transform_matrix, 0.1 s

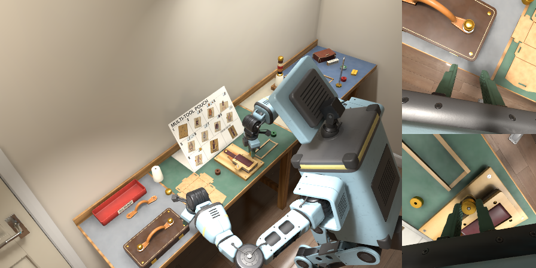R 501 -76 865, 1 0 -100, -75 66 -1, 25. L 531 453 931, 35 1 -94, 0 -100 0, 41. Base. Camera -91 1047 2213, 46 -57 -68, -83 -55 -11
right matrix: -0.656 -0.755 0.008 0.501 -0.755 0.656 -0.004 -0.076 -0.002 -0.009 -1.000 0.865; gripper: 0.025
left matrix: 0.937 0.005 0.350 0.531 0.003 -1.000 0.005 0.453 0.350 -0.004 -0.937 0.931; gripper: 0.041
base: 0.000 0.000 0.000

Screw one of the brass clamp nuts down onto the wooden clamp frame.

right matrix: -0.657 -0.754 0.007 0.498 -0.754 0.657 -0.004 -0.075 -0.001 -0.008 -1.000 0.863; gripper: 0.020
